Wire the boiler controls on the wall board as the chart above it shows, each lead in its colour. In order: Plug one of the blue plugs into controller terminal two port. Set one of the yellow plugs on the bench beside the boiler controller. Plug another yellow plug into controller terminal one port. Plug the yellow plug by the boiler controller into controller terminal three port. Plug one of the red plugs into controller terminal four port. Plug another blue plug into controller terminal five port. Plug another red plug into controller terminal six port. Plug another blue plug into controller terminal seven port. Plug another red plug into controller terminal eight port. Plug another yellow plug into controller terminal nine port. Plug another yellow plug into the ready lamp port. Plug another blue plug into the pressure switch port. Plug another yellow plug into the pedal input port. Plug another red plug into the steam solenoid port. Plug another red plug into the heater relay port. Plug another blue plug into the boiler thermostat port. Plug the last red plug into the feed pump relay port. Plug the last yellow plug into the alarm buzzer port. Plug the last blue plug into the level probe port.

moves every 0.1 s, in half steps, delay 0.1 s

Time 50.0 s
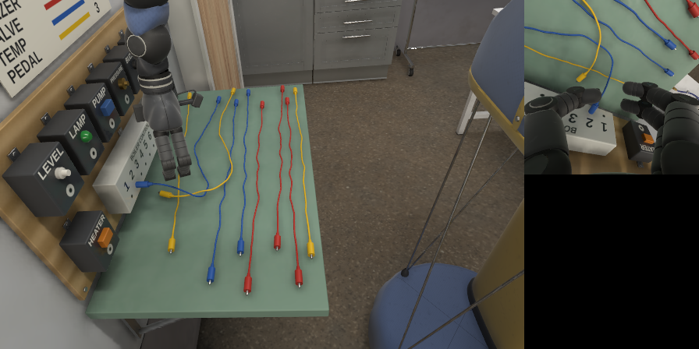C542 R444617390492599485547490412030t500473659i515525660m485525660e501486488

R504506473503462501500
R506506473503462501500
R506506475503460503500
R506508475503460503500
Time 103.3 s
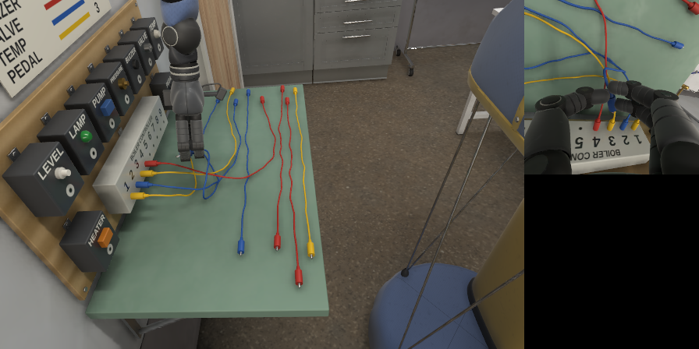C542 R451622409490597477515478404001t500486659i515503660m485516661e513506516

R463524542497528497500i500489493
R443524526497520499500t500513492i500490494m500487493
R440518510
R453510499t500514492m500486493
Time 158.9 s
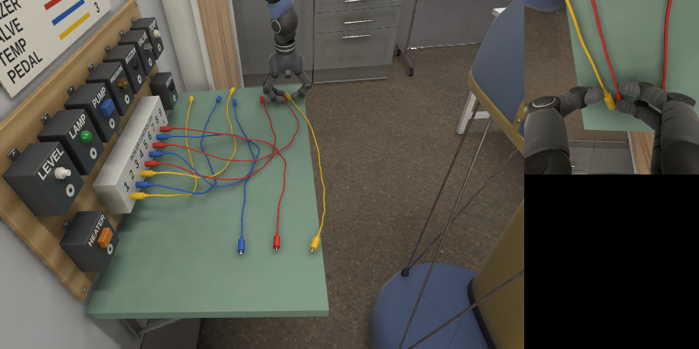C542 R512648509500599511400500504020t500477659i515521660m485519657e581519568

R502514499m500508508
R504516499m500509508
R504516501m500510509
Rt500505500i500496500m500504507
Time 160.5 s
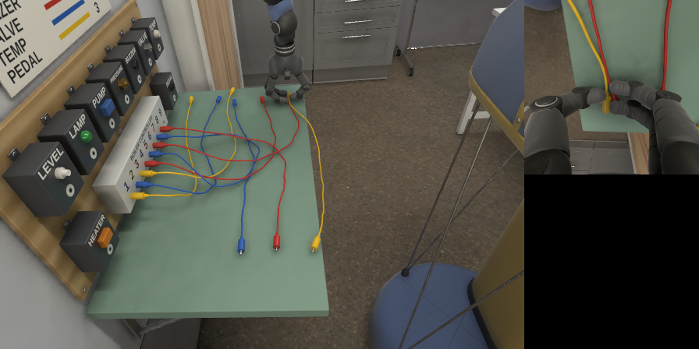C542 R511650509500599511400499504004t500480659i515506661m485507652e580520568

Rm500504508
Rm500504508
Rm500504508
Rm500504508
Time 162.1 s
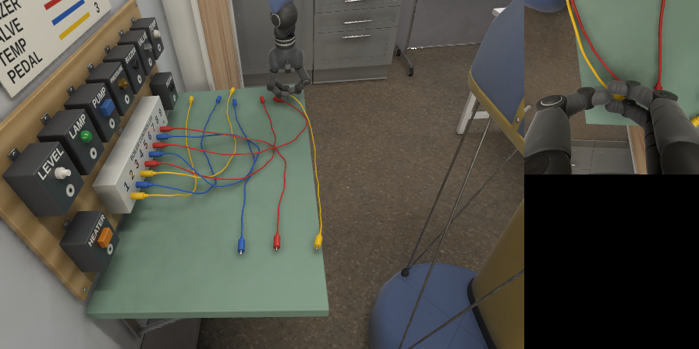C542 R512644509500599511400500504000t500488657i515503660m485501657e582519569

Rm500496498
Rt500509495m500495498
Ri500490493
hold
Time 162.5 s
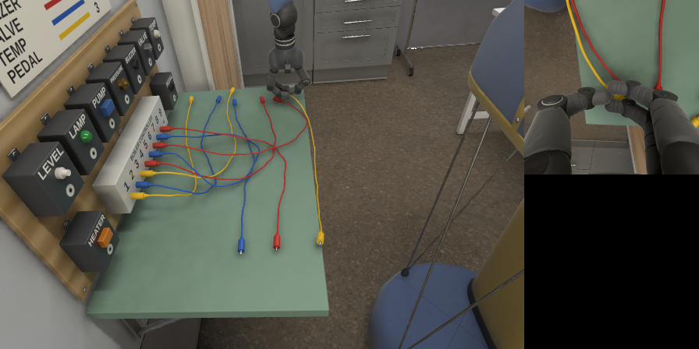C542 R512645509500599511400500504000t500489657i515503661m485500657e582519569

hold
hold
hold
hold
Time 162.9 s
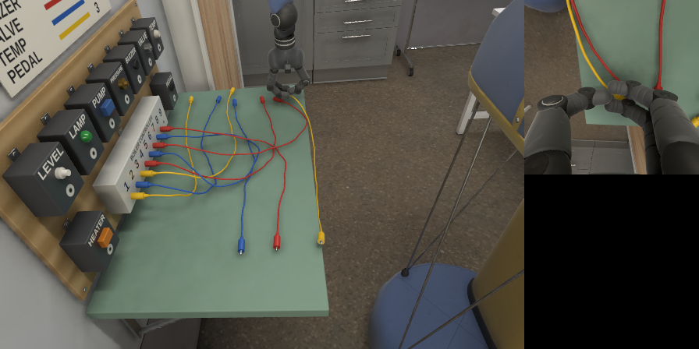C542 R512645509500599511400500504000t500489657i515503661m485500657e582519569

hold
hold
hold
hold
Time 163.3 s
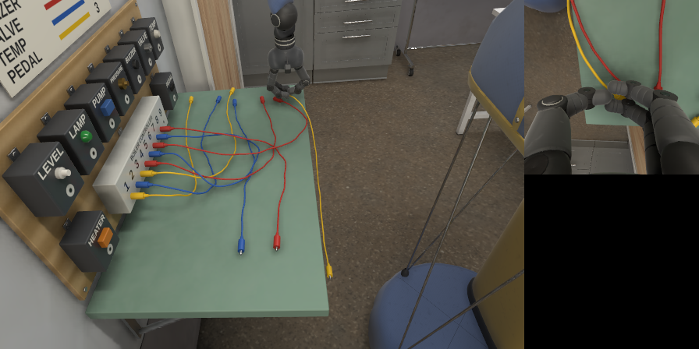C542 R512645509500599511400500504000t500489657i515503661m485500657e582519569

hold
hold
Rt500508496i500491494m500497498
Rt500506497i500493495m500498499
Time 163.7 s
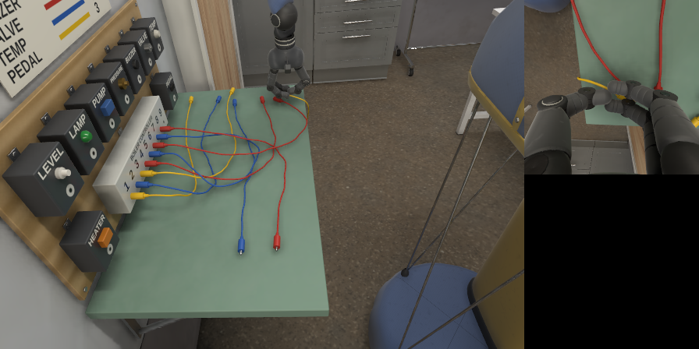C542 R512645509500599511400500504000t500489657i515503661m485500657e582519569

hold
hold
hold
hold
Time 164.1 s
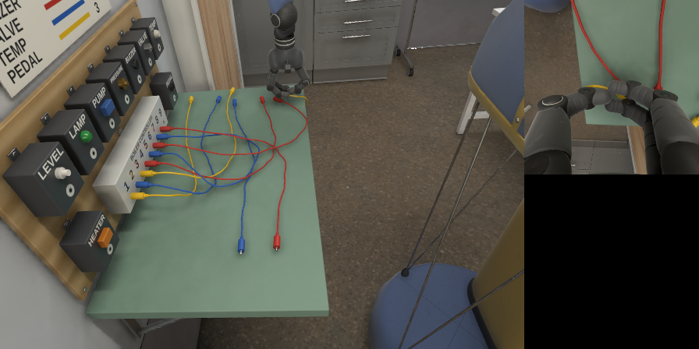C542 R512645509500599511400500504000t500489657i515503661m485500658e582519569

Rt500503498i500495496m500499500
hold
hold
Rm500499500
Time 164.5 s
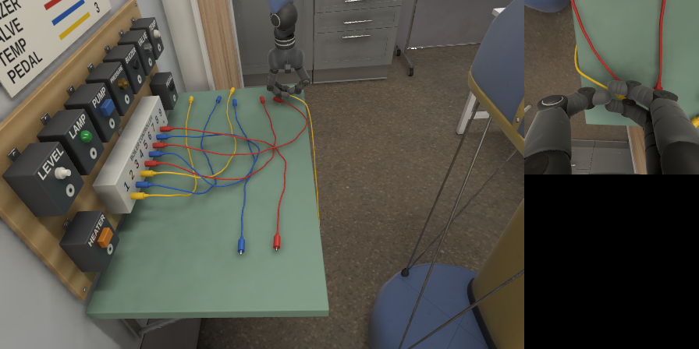C542 R512645509500599511400500504000t500489657i515503661m485501658e582519569

hold
Rt500504498
Ri500494496m500499499
Rm500498499
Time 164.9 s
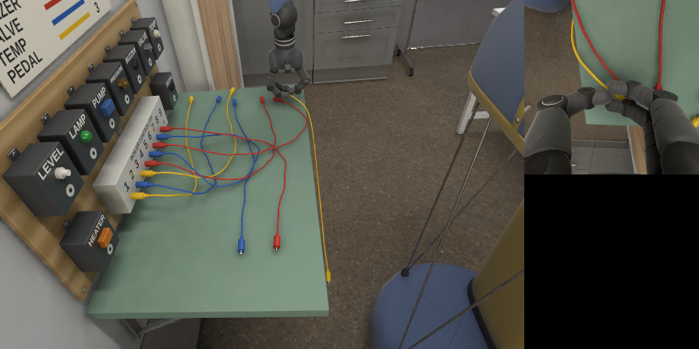C542 R512645509500599511400500504000t500489657i515503661m485501658e582519569

hold
Rt500505498
hold
Ri500493496
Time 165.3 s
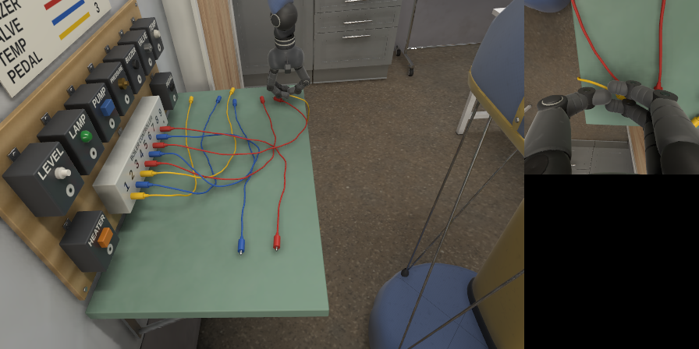C542 R512645509500599511400500504000t500489657i515503661m485501658e582519569

Rt500505497i500493495
Rm500497499
Rt500506497
Rm500497498
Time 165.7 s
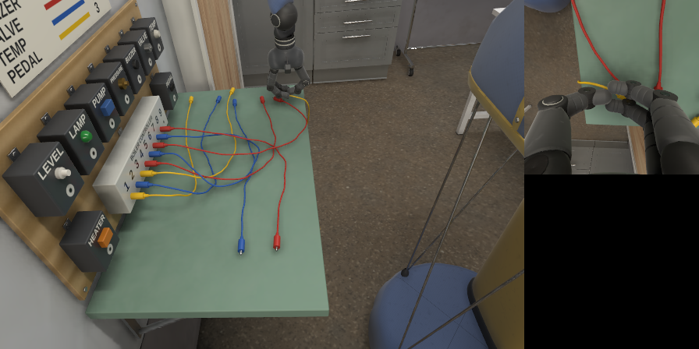C542 R512645509500599511400500504000t500489657i515503661m485501658e582519569

Rt500506496i500492495
Rm500496498
Rt500507496
Ri500492494
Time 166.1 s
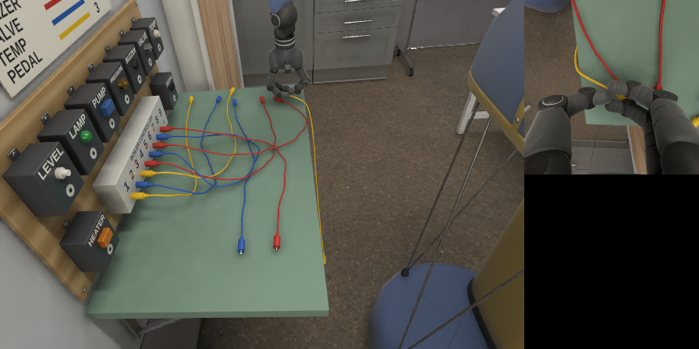C542 R512645509500599511400500504000t500489657i515503661m485500658e582519569

hold
Ri500491494
hold
hold
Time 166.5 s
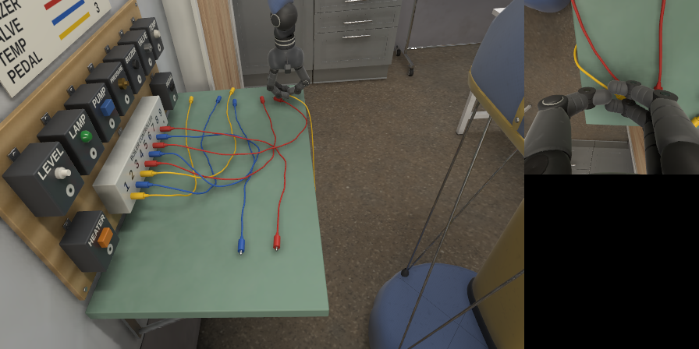C542 R512645509500599511400500504000t500489657i515503661m485500658e582519569

Rt500508495m500496497
hold
hold
Rm500495498
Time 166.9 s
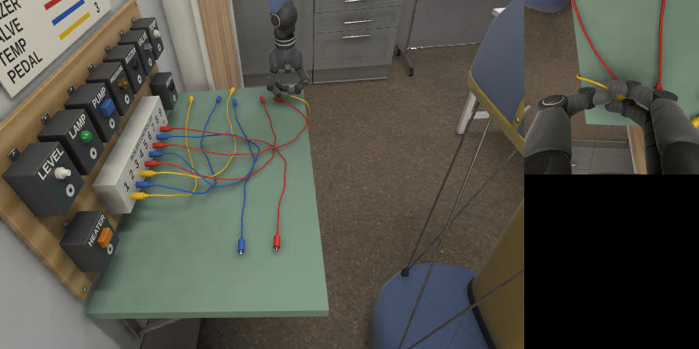C542 R512645509500599511400500504000t500489657i515503661m485500657e582519569

Ri500490493
Rt500509494m500495497
hold
hold
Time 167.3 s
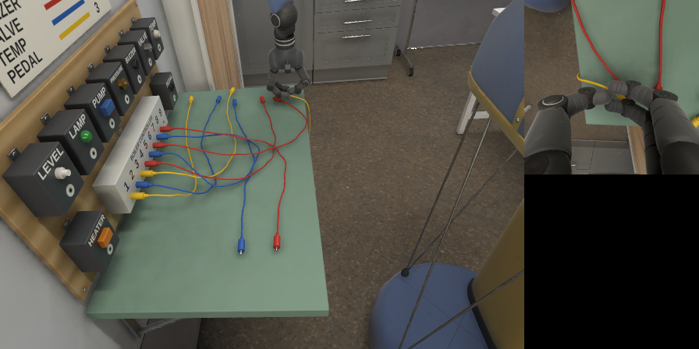C542 R512645509500599511400500504000t500489657i515503661m485500658e582519569

hold
hold
hold
hold
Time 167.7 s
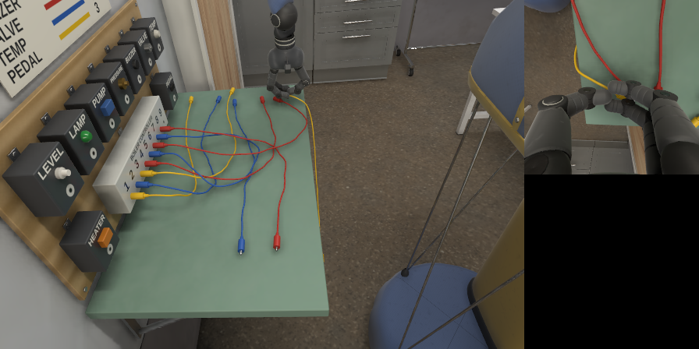C542 R512645509500599511400500504000t500489657i515503661m485500658e582519569

hold
hold
hold
hold
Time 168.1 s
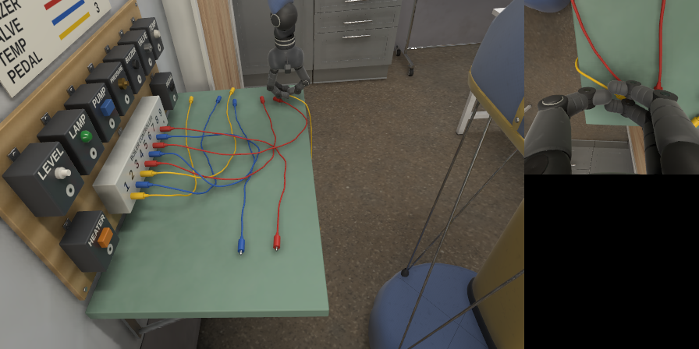C542 R512645509500599511400500504000t500489657i515503661m485500658e582519569

hold
hold
hold
hold
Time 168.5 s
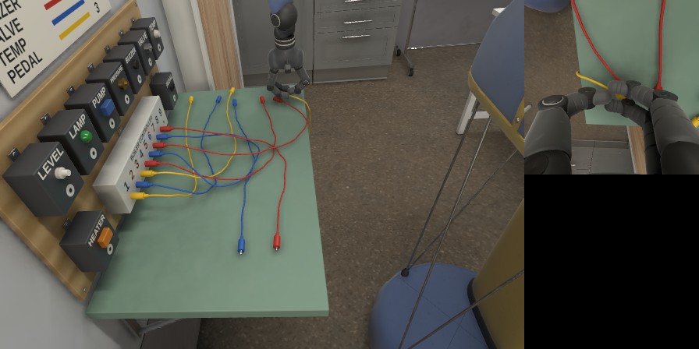C542 R512645509500599511400500504000t500489657i515503661m485500658e582519569

hold
hold
hold
hold
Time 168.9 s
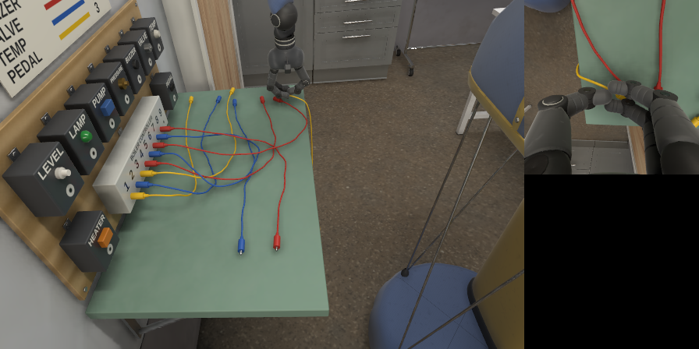C542 R512645509500599511400500504000t500489657i515503661m485500658e582519569

hold
hold
hold
hold
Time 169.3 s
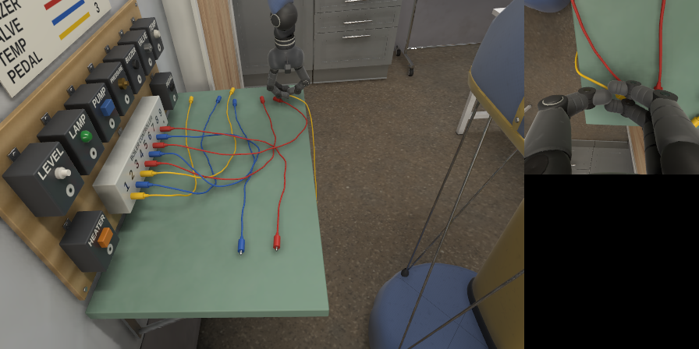C542 R512645509500599511400500504000t500489657i515503661m485500658e582519569

hold
hold
hold
hold
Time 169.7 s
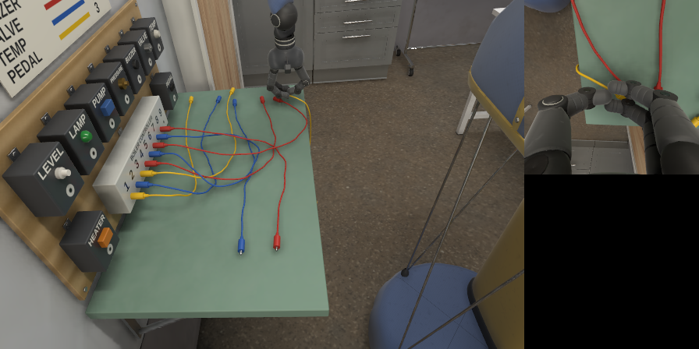C542 R512645509500599511400500504000t500489657i515503661m485500658e582519569

hold
hold
hold
hold
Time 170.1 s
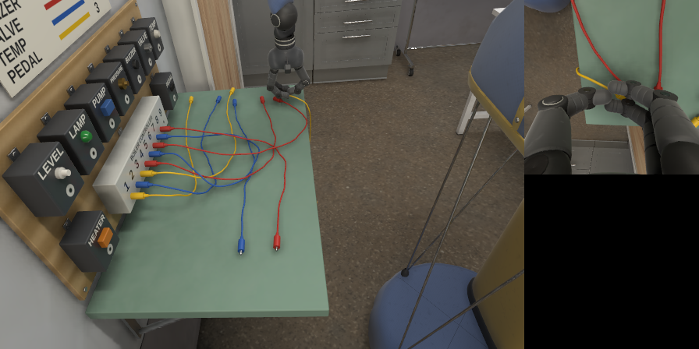C542 R512645509500599511400500504000t500489657i515503661m485500658e582519569

hold
hold
hold
hold
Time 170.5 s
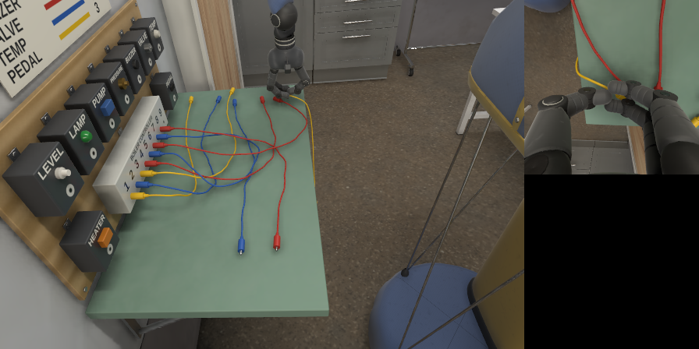C542 R512645509500599511400500504000t500489657i515503661m485500658e582519569

hold
hold
hold
hold
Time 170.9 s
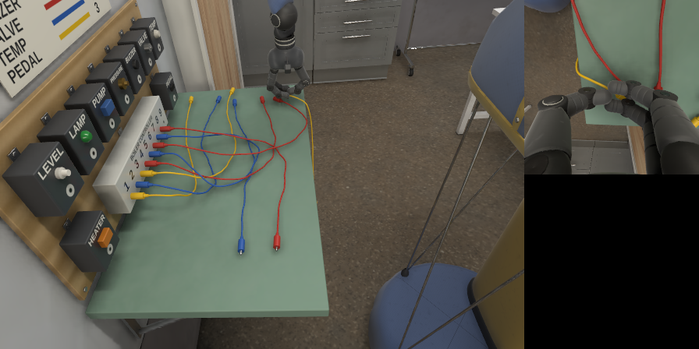C542 R512645509500599511400500504000t500489657i515503661m485500658e582519569

hold
hold
hold
hold
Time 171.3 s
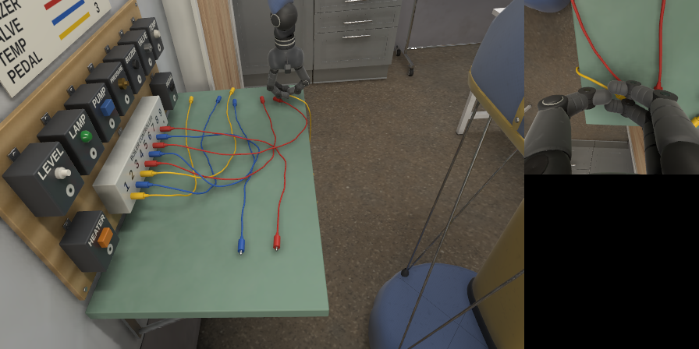C542 R512645509500599511400500504000t500489657i515503661m485500658e582519569

hold
hold
hold
R502488499500496500500t500506495i500493494m500499498
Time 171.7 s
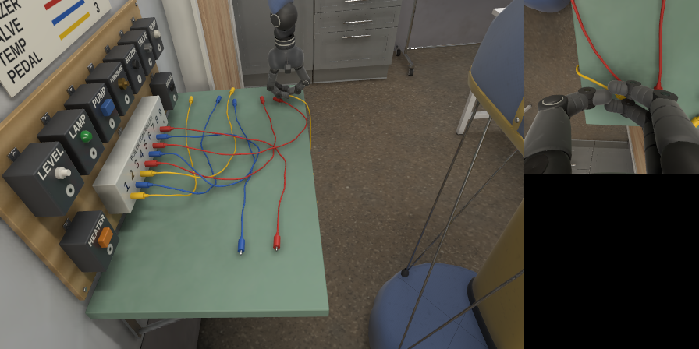C542 R512645509500599511400500504000t500489657i515503661m485500658e582519569

R502482499500490500500t500497500i500506497m500511501
R502484499500480500500t500487501i500518499m500520502
R500490500500470500500t500483504i500519500
R501494502500464500500t500487502i500517501m500517502e513492506
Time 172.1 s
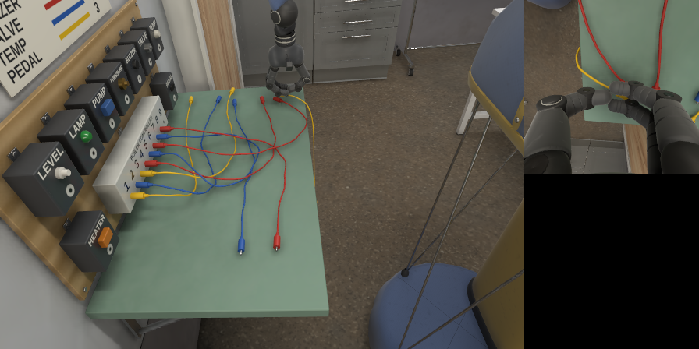C542 R512643509500599511400500496001t500485657i515509659m485509658e584518569

R501494504500464500500i500509501m500510501
R503494501500464500500
R503494501500464500500i500501500
R501494502500464500500
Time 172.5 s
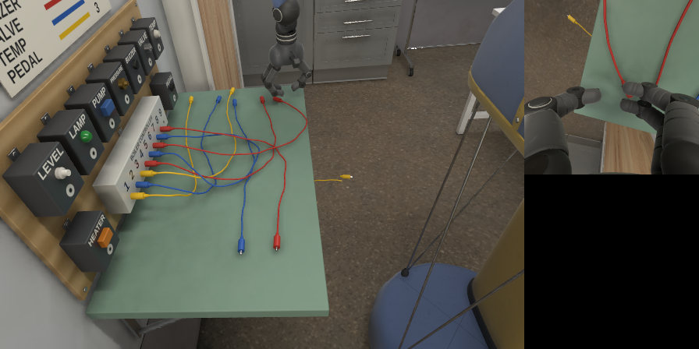C542 R512642510497599510405500470030t500473659i515525660m485525660e586517570

R501494502500464500500
R501494502500464500500
R501494504500464500500
R503494503501464502500
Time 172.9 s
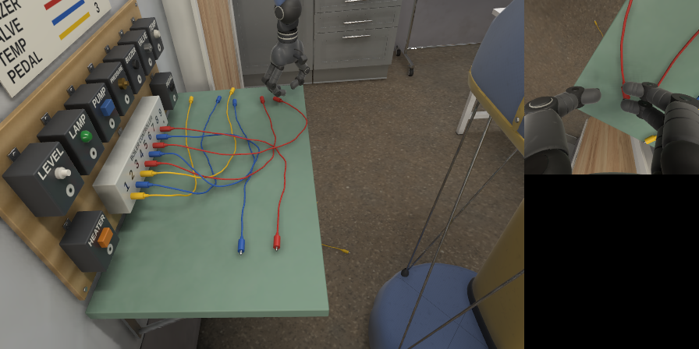C542 R512641510495600508416501445031t500472659i515525660m485526660e589517571

R503494501501462502500
R503494501500464500500
R503494501500464500500
R501494502500464500500
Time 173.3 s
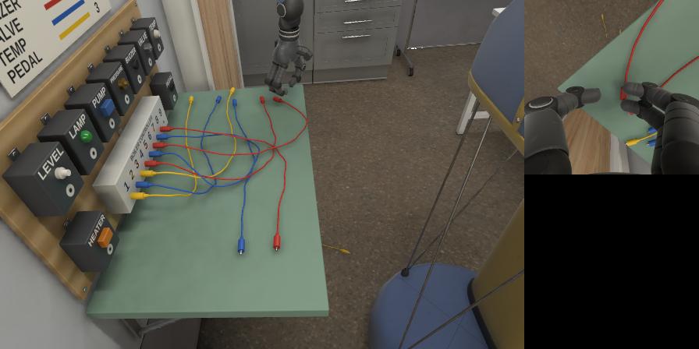C542 R512641511493600507434500425031t500472659i515525660m485526660e593518572

R501494502500468500500
R500496500500474500500e510496505
R502496499501482502500
hold
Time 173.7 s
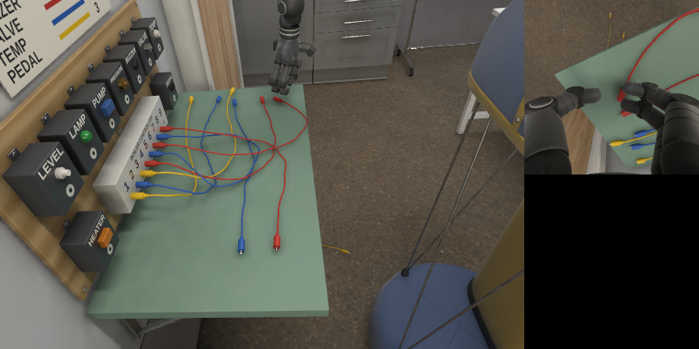C542 R512640512491600505454500411031t500472659i515525660m485526660e596518573

R502496499500498500500
R501496497
hold
hold
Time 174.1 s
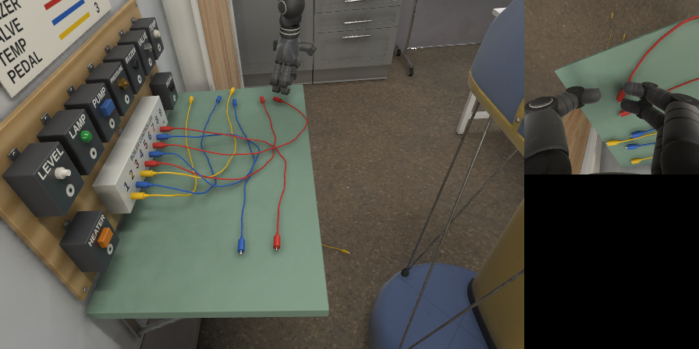C542 R512640512491599504457500410031t500472659i515525660m485526660e597517573

hold
hold
R516492499500492500500
R533484497500484500500
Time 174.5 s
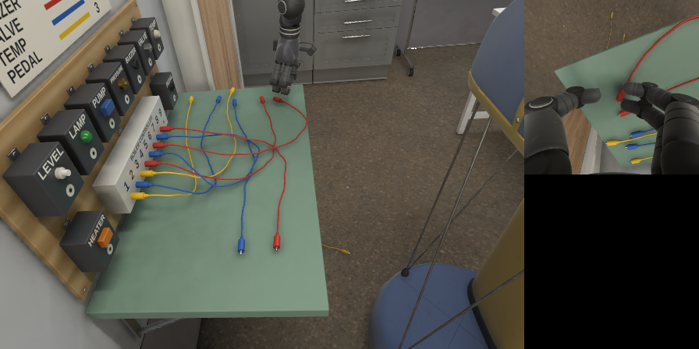C542 R512640512491600504457500410031t500472659i515525660m485526660e597517573

R556476496500476500500
R571472497502468499500
R579480497502464499500
R577490497499462498500
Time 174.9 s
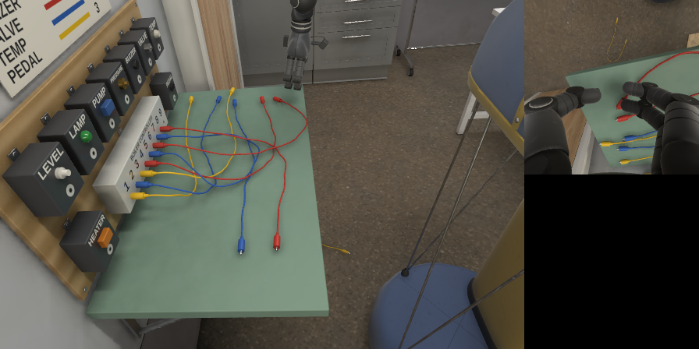C542 R522636512490599503473500404031t500472659i515525660m485526660e608518575

R575502498499462498500
R575510496499462498500
R575514496501462497500
R573516497501462497500
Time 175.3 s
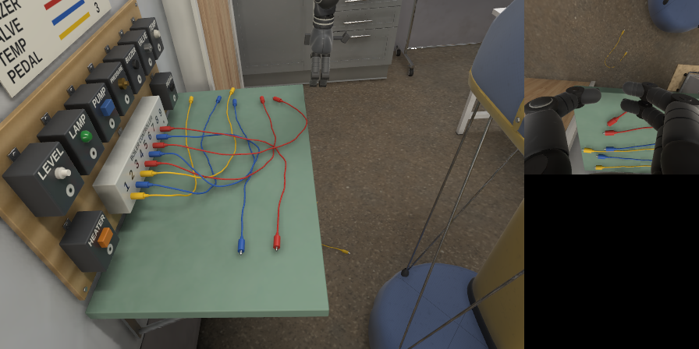C542 R538636511491600500501500400031t500472659i515525660m485526660e625520576

R568520496500462500500
R564526495500462500500e570508493
R556534492499462498500e551510495
R546544491499462498500
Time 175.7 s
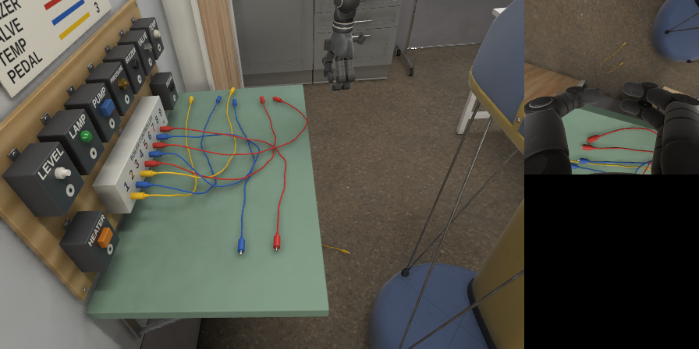C542 R553641510491600498530501404031t500472659i515525660m485526660e639521576

R535556490500464500500
R528566489500464500500
R519572487500462500500
R514578485500462500500
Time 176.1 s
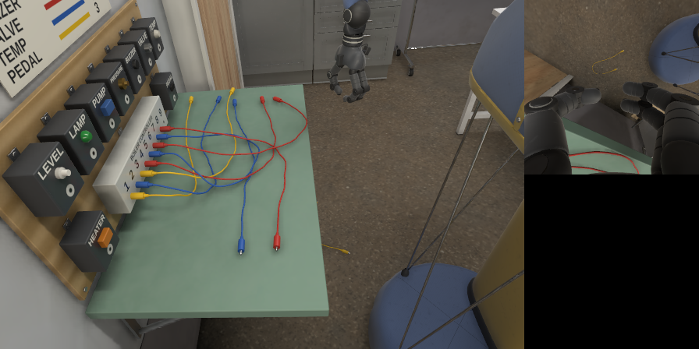C542 R560653509493600496555500416031t500472659i515525660m485526660e640522576

R512580485500462500500
R514582485498462501500
R512580485498462501500
R512580485500462500500
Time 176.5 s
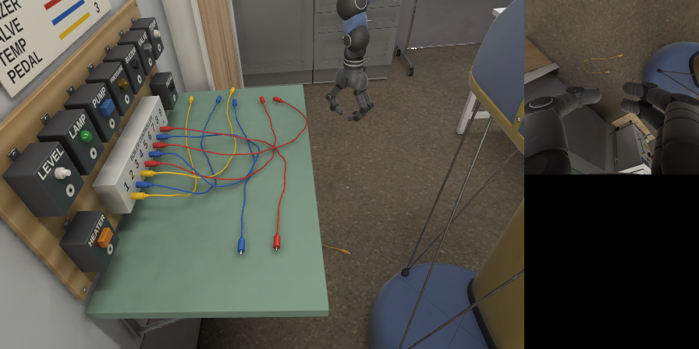C542 R563671506495600494576499435031t500472659i515525660m485526660e629523576

R509580484501462502500e427518495
R509582484498462501500
R508582487498462501500
R510584486500462500500
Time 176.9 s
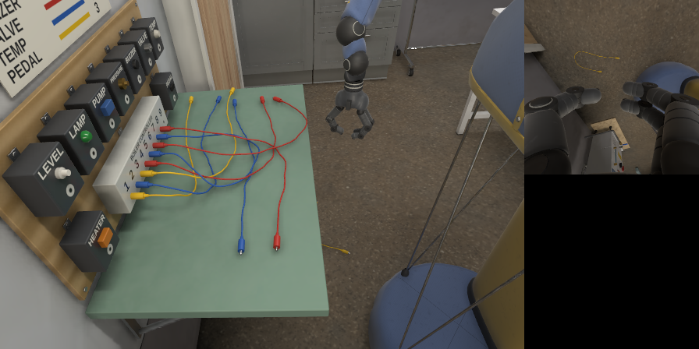C542 R565689503498600493591499459031t500472659i515525660m485526660e612527575

R508582487501462502500e420536483
R508582487499462503500
R504582486498462501500
R506584485500462500500
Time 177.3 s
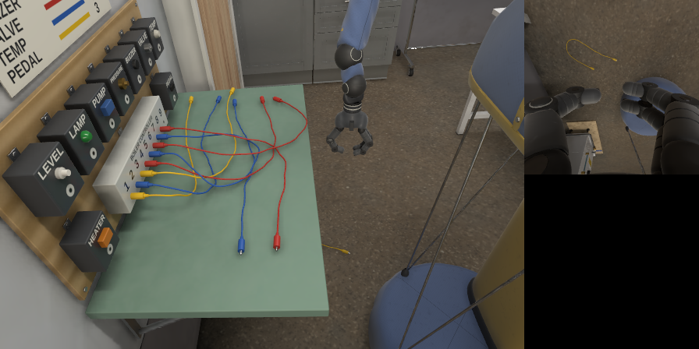C542 R567708500500600492599499486031t500472659i515525660m485526660e595536571

R504584488500464500500e425558464
R504584488500464500500e428556463
R502584489501462502500e431560458
R502584489501462502500e436564454
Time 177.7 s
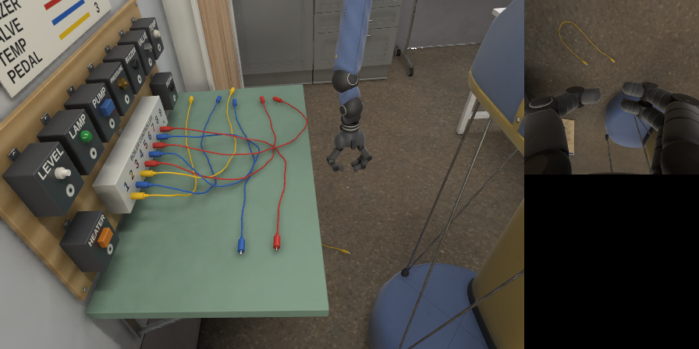C542 R568727498503600491599498514031t500472659i515525660m485526660e578548564

R502584489498462501500e456570458
R502584489498464501500e489578468
R502584489501464502500e514586474
R502586489501462502500e525588475
